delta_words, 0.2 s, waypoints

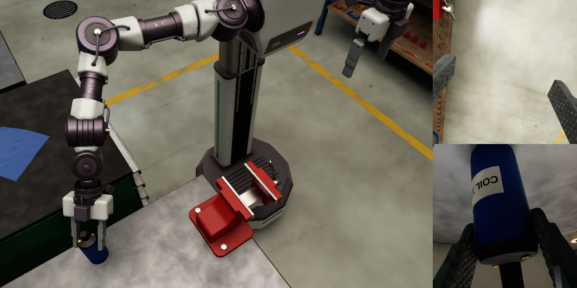R -319 864 330, -7 79 -61, 99 1 -11, 53. L 352 523 643, 0 100 0, 83 0 56, 104. Camera 950, 1 79 61, 100 -1 0

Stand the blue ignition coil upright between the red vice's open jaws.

R right 7 up 24 away 2 ccw 2 tipright 1 close 10 L left 8 down 22 near 5 tipnear 1 ccw 2 tipleft 5 close 40
